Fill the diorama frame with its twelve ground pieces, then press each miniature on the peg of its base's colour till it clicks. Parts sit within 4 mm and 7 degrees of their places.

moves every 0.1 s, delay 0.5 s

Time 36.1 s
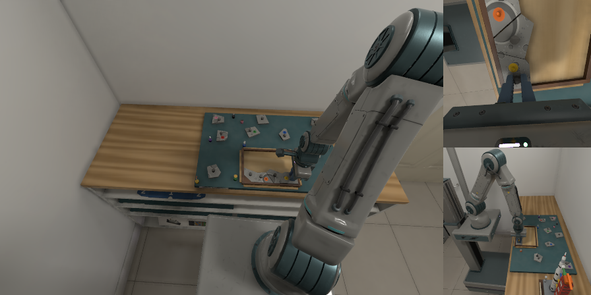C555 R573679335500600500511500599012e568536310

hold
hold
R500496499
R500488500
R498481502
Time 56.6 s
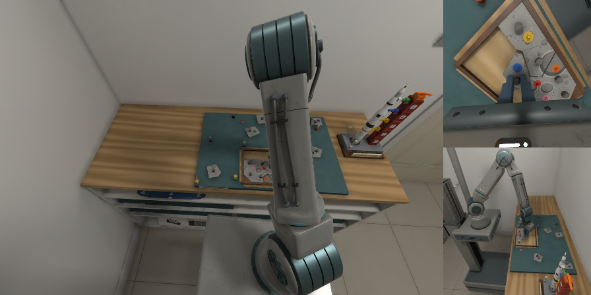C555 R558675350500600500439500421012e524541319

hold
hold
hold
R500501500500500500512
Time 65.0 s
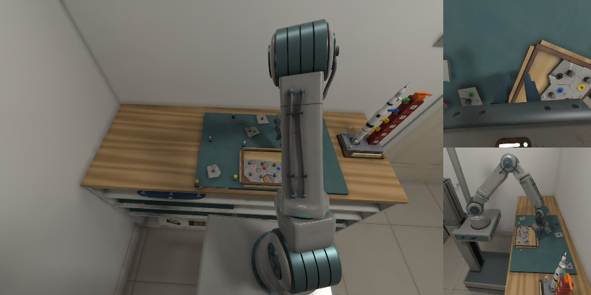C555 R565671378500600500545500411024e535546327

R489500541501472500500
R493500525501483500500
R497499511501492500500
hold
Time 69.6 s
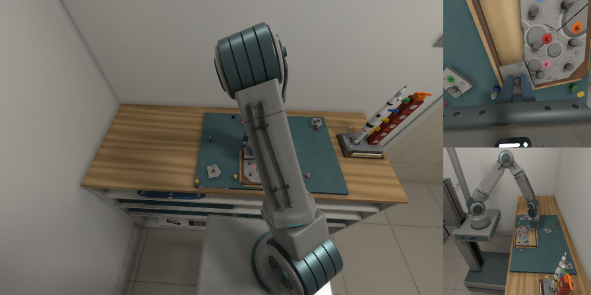C555 R534676363500600500479500402012e512545319

R500501500500500500512
R499501500
hold
hold
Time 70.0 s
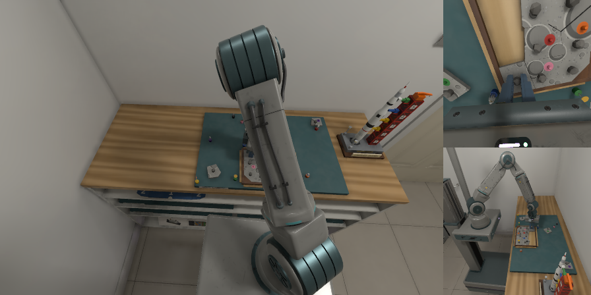C555 R534679363500600500480500402012e513547321

R501498500
R501491501
R501483502
R500479508
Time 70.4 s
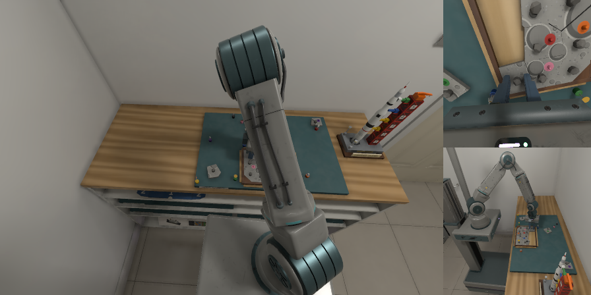C555 R534680363500600500480500402024e513547321

R501482518
R502490537500499500500
R504497554
R505501563500499500500
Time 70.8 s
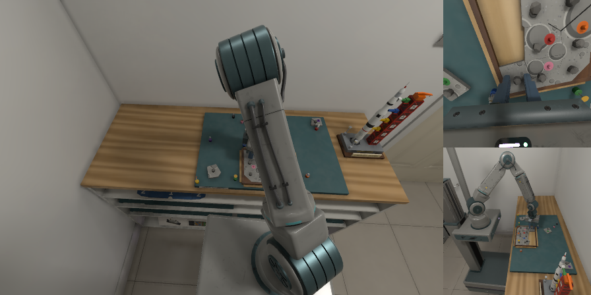C555 R534678363500600500480500402024e512546320

R505501562500499501500
R503500546
R502501528
R500500512
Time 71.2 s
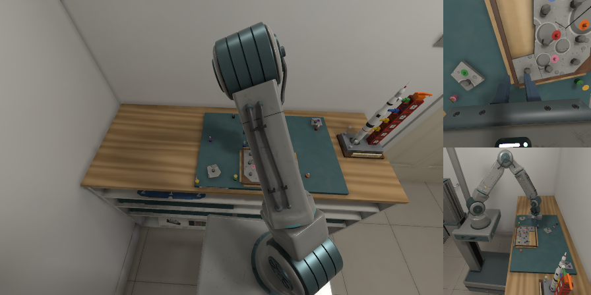C555 R535671372500600500480500402024e511546319

hold
hold
hold
hold
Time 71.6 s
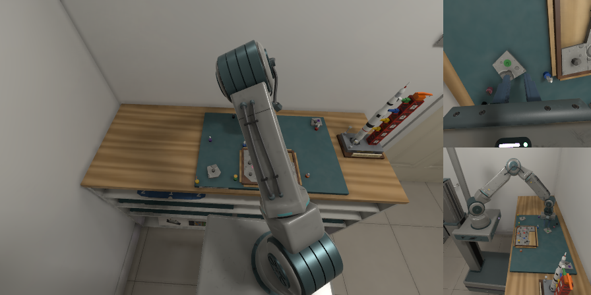C555 R536671395500600500481500402024e513558331

R501509500
R501518500
R501522500
R500520499
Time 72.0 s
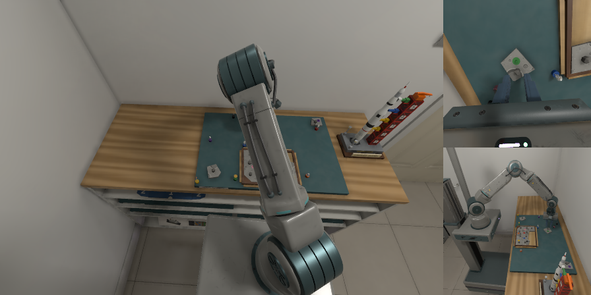C555 R536671399500600500481500402024e513560332

R500512499
hold
hold
R500500500
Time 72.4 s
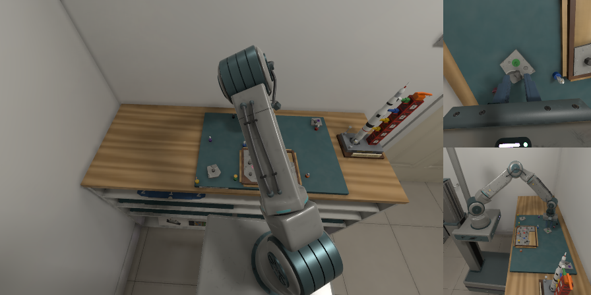C555 R537675399500600500481500402024e513562334

R500500500500500500476
hold
hold
hold
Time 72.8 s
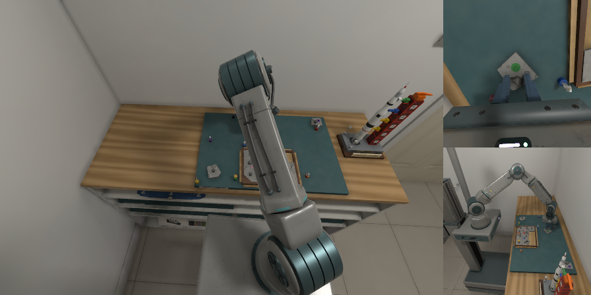C555 R537680399500600500481500402024e514564336

R500499500
R500491500
R501484500500499500500
R502481497500494500500e498489492
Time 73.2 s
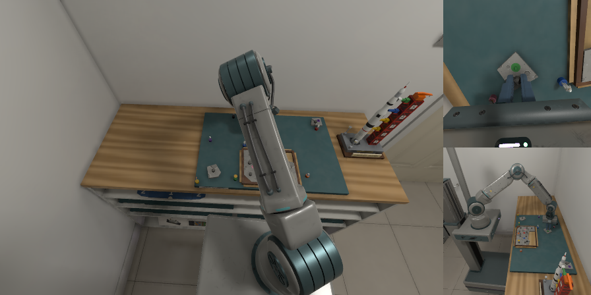C555 R537680399500600500481500402012e514564336

R503484493500485500500e501487492
R505491485500470500500e511482492
R508497478500456500500
R511499474500448500500
R511499473500445500500
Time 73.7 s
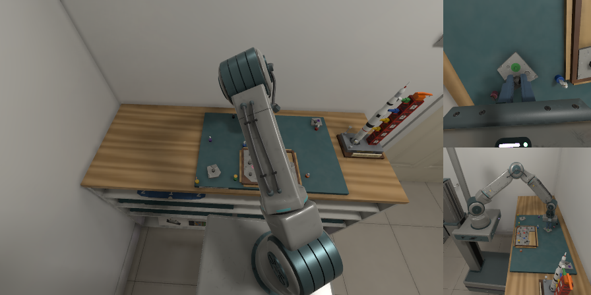C555 R537676398500600500483500401012e514563334

R510499473500444500500
R510500473500444500500
R510500473500445500500
R511499472500445500500
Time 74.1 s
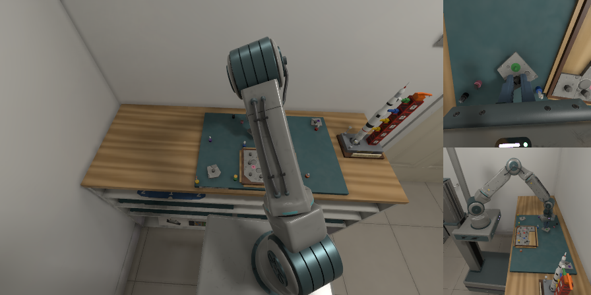C555 R539673391500600500532500405012e518556331

R511499472500444500500
R511499473499444500500
R510500474499446500500
R510501475500449500500
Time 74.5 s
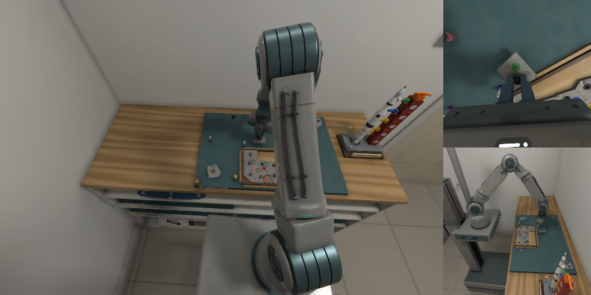C555 R544673380500600500591500458012e529547327

R507505481500462500500
R504508488500476500500
R501507495500489500500
R501503498
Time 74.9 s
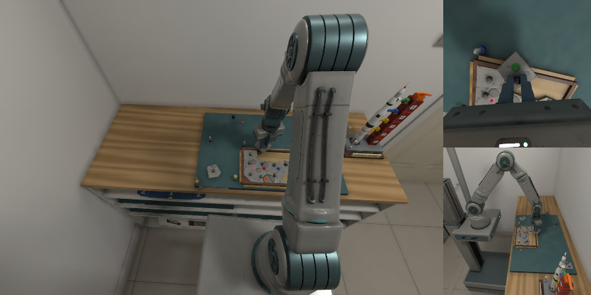C555 R548673369500600500593500536012e541541322

hold
R500500501500500500500
hold
R500501500
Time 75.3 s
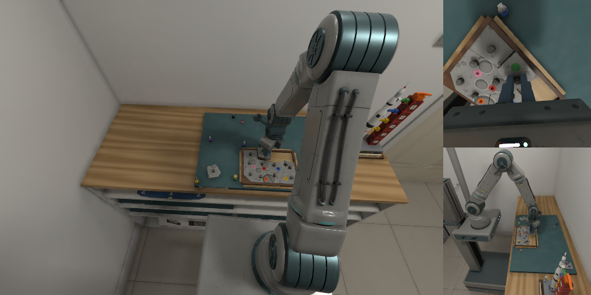C555 R551675361500600500565500576012e549539319

R500503499500499500500
R500507499
R500509500
R500508501
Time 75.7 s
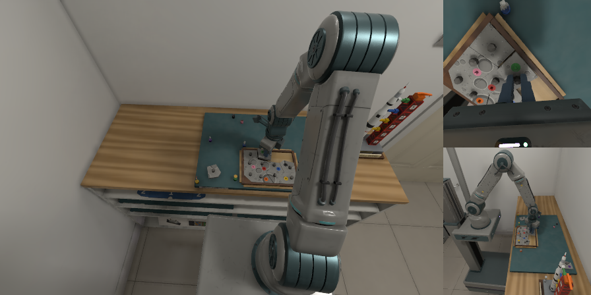C555 R551676361500600500564500577012e550540320

R499506501
hold
hold
R500501500
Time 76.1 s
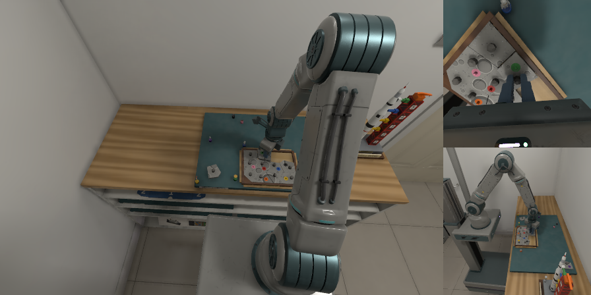C555 R551678361500600500563500577012e550541321

hold
R500501500500501501512
hold
hold
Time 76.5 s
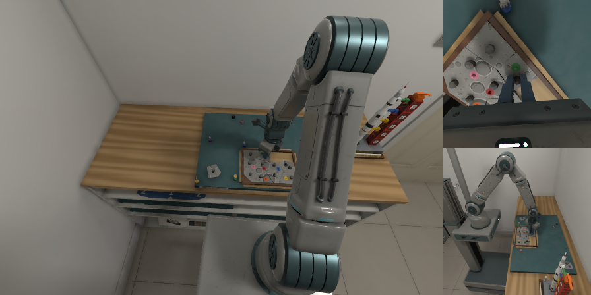C555 R551680361501600500563500578012e550542323

R500500500
R500499500
R500492500
R499484500
R494480498500501500500
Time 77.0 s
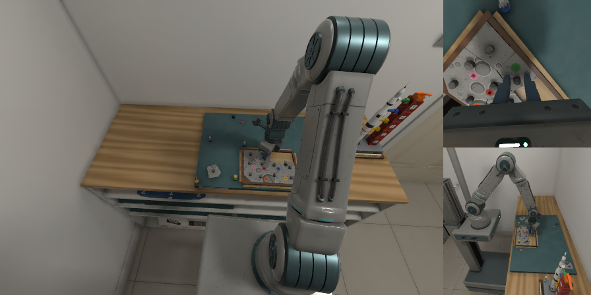C555 R551680361500600500564500577024e550542323

R485482495500504500500
R467489490500510500500
R451496485500516499500
R441500483500518499500
R439501482499519500500
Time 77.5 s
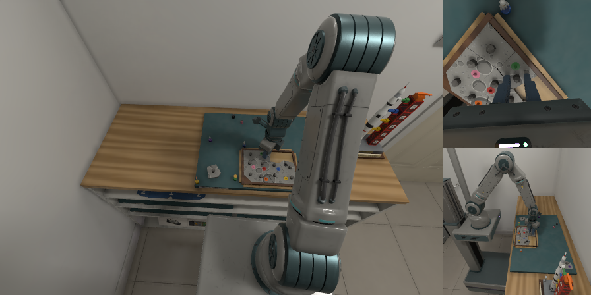C555 R551677361500600500564500577024e550540320

R439500481499520500500
R439500481500520500500
R439500482500519500500e456501483
R444500483500517500500e460503483
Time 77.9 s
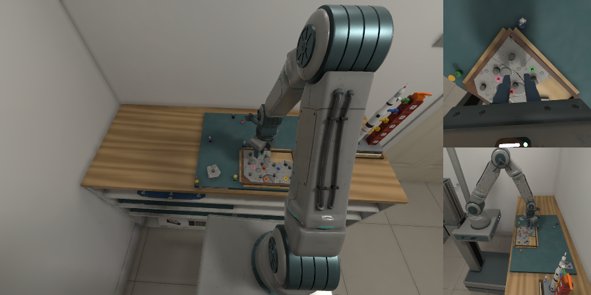C555 R538672358500600500574500568024e541536316

R458500487500513500500e471502487
R475500492500508501500e484501492
R490500497e494501497
Re499500500
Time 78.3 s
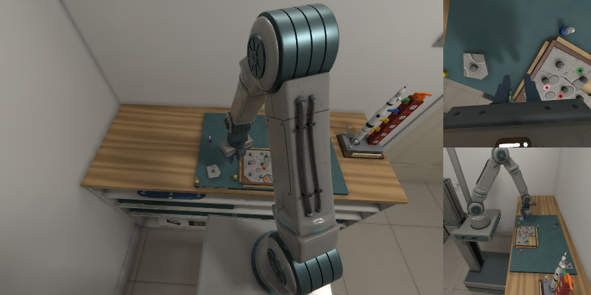C555 R512672350500600500590500544024e522535311

R500500500500500500500
hold
R500500500
R500501500
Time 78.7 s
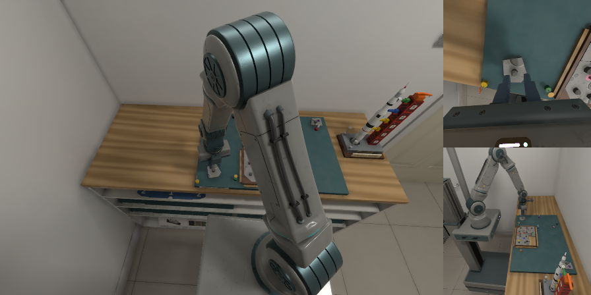C555 R494672345500600500597500526024e509536305

R500508500
R500517500
R500521501
R500520500
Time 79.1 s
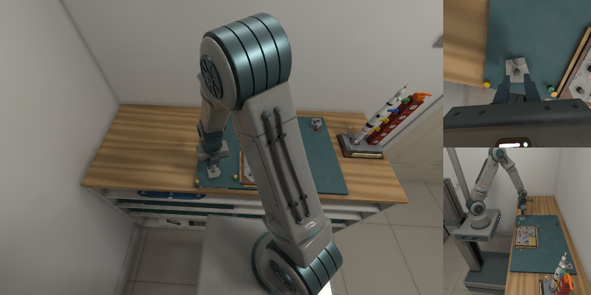C555 R493672344500600500597500525024e509536305

R500512500
hold
hold
hold
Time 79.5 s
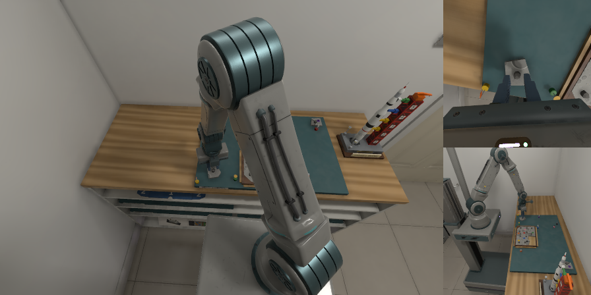C555 R493677344500600500597500525024e507538307

hold
hold
R501500499
hold
hold
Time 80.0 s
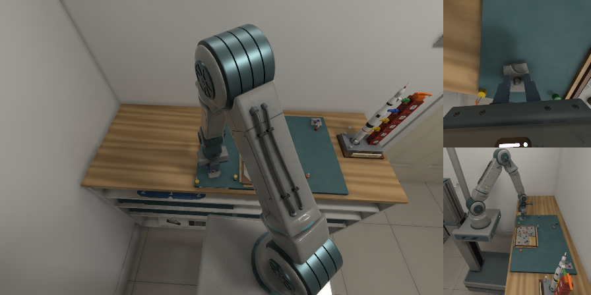C555 R493681345500600500597500525024e506542311

hold
R500500500500500500476
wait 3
R500494500
R500486500
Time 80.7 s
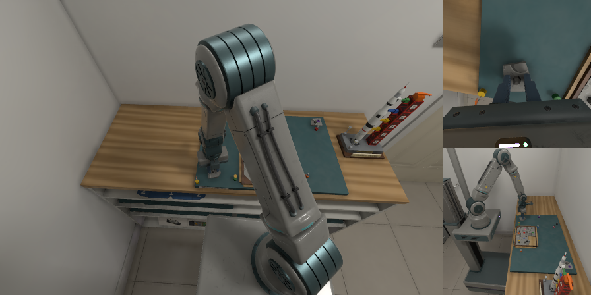C555 R493681344500600500597500525024e506542311

R507478502500501500500
R519475505500503500500
R537480510500506500500
R553491513500509500500
R563498516500510500500
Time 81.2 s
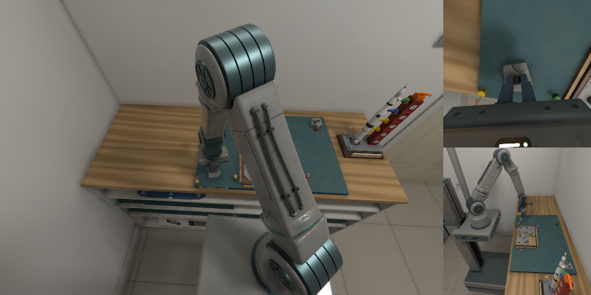C555 R493680344500600500597500525013e506541311

R566500517500510500500
R567500516500511500500
R567500516500511500500
R566500517500511500500
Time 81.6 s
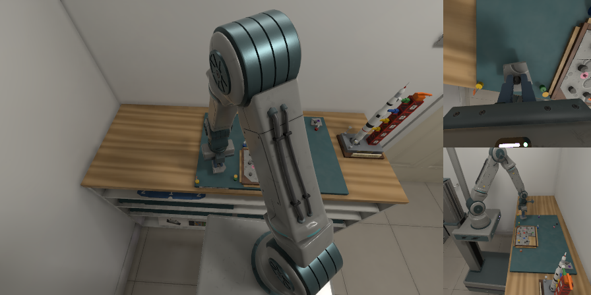C555 R501671346500600500598500521013e513535306

R566500517500510499500
R558501514500509499500
R545502510500507500500
R527506506500505500500
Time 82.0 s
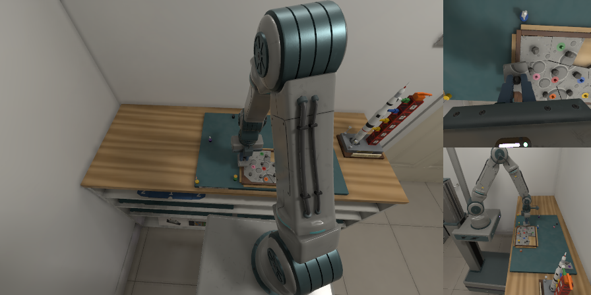C555 R528671353499600500600501506013e528534312

R512513504
R502514501
hold
hold
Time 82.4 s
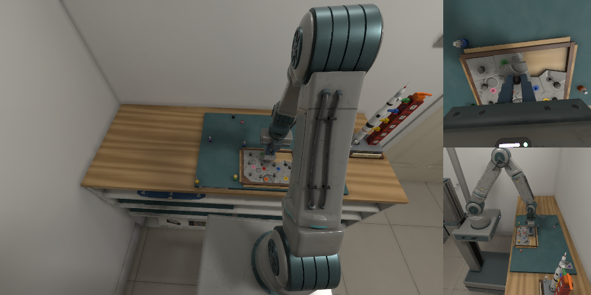C555 R555671360500600500600500491013e542537317

R500500500
hold
R500501500500499500500
R500502499
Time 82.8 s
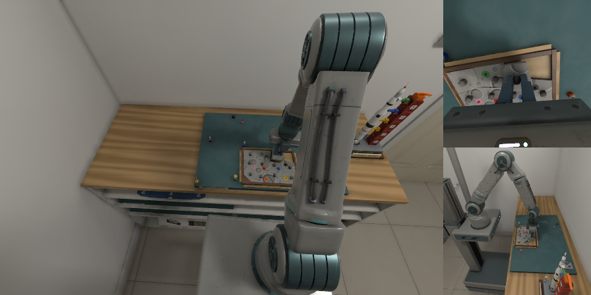C555 R563675361500600500599500487013e547540320

R499505499500498500500
R499508500500499500500
R500508500
R500507500
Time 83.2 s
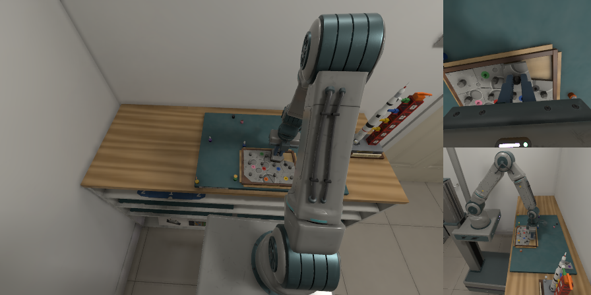C555 R562676361500600500599500487013e547541321

R500505500
hold
hold
R500501500500500500511
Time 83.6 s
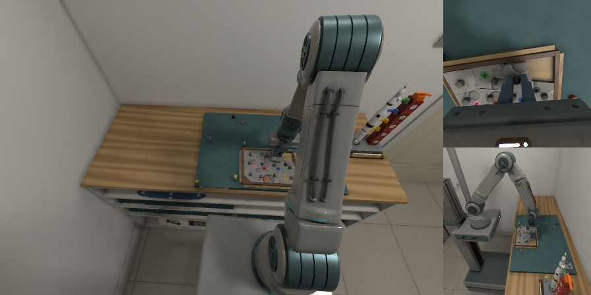C555 R562678361500600500599500489013e547542322

hold
hold
hold
R500495500
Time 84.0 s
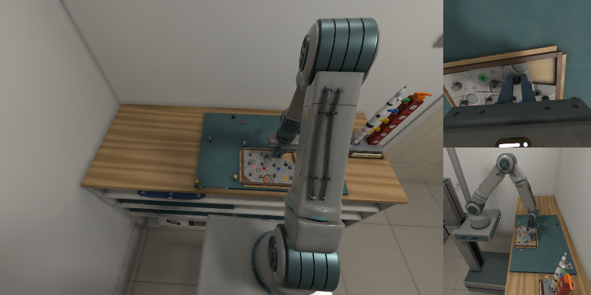C555 R562680361500600500599500488013e548543324

R500487500
R504480504
R512478511500501500500
R525483522500503500500
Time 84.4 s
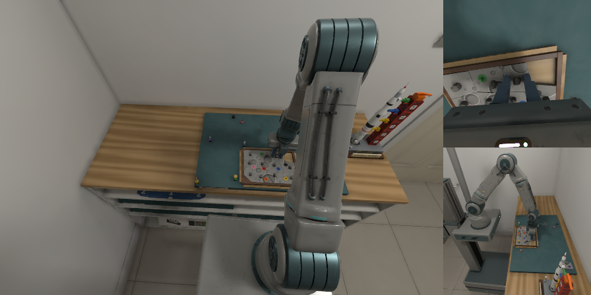C555 R562680361500600500599500488024e548543324

R537492533500505500500
R545499541500506500500e517521520
R549501544500506500500e519526523
R549500544500506500500
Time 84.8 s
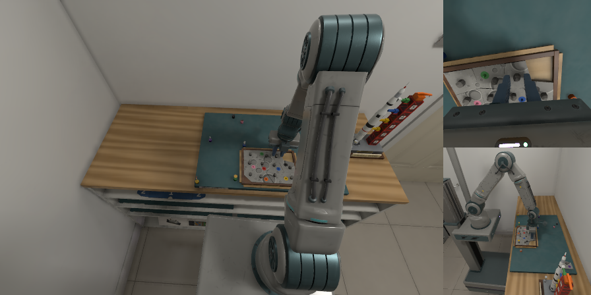C555 R563675362500600500599500488024e547540321

R549500543501506500500
R549501543501506500500
R549501543501505500500
R548500543500505500500
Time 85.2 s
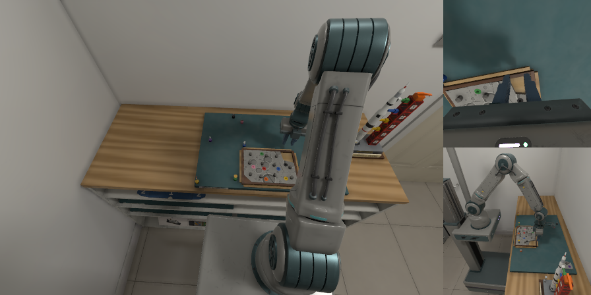C555 R577671374500600500598500482024e552544324

R547500543500506500500
R539501536501505500500
R526502524501503499500
R513501512
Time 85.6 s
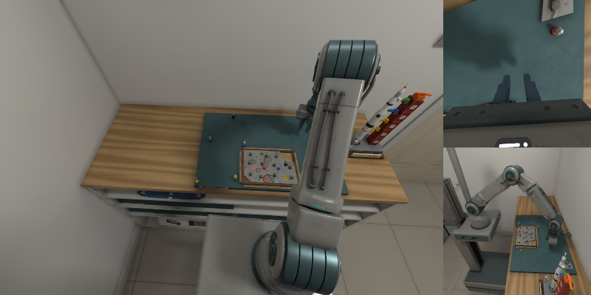C555 R597671392500600500596500474024e562557334

R505500505501501499500
hold
hold
hold
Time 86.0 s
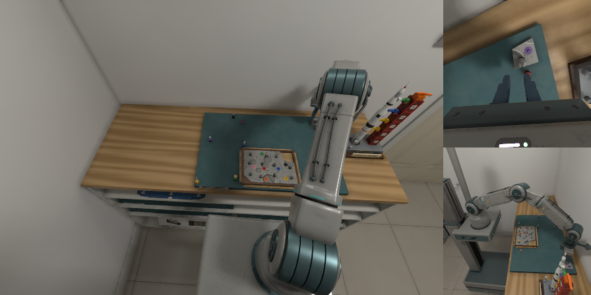C555 R616671409499600499594500466024e574578341

hold
hold
R500500501
hold
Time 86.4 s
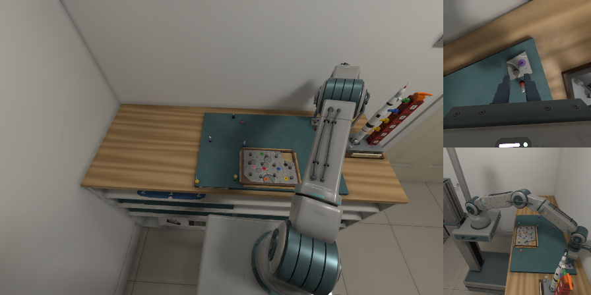C555 R620671412500600500594500465024e576583343

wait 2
R499509500
R499517500
R499522500
R500520500
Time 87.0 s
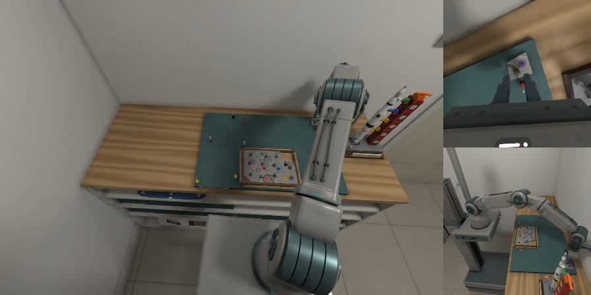C555 R620671413500600500594500465024e576583343

R500513500
hold
hold
hold
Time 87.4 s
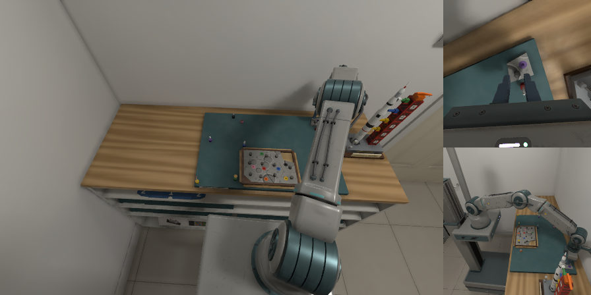C555 R620675413500600500594500465024e576585343

hold
R500500500500500501476
hold
R500500500500500500500
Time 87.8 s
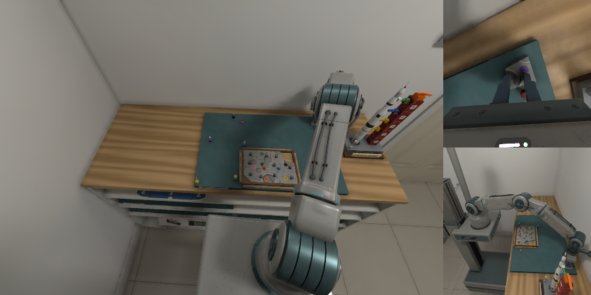C555 R620680413500600500594500465024e577588344

hold
R500499500
R500492500
R500482500
R499471499500499500500
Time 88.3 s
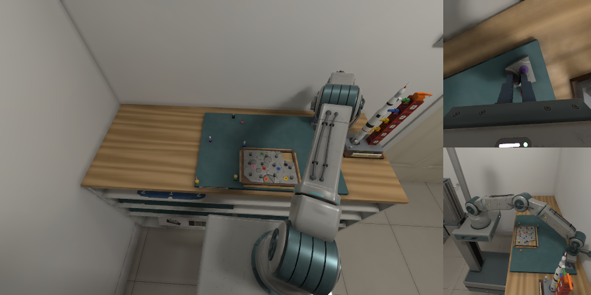C555 R619680413499600500594500465013e577588344

R496466495500496500500
R487475483500486500500
R475489470500474500500
R465497459500464500500
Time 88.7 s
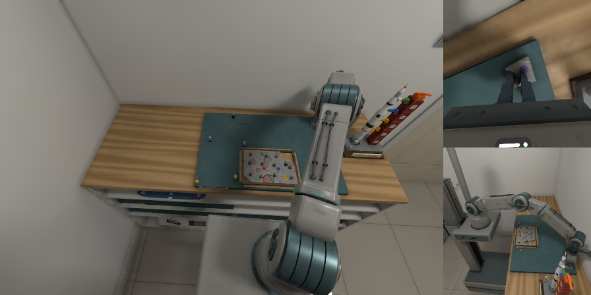C555 R619679413500600500594500465013e577587344

R461498452500459500500
R459499448499457500500
R459500448499456500500
R458500449499456500500
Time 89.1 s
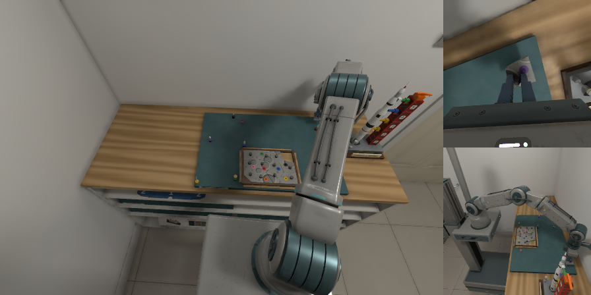C555 R617668410500600500596500473013e574576340

R458501449500456500500e491469472
R459508449500457500500e493476476
R463515452499460501500e496485483
R473519465499471501500e500495494
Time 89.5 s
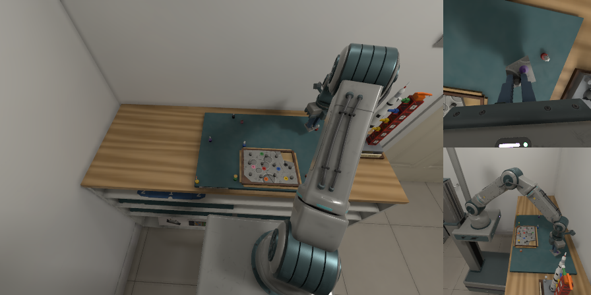C555 R602667391500600501596500529013e569555330

R483519480499482500500
R492513491499492500500
hold
hold
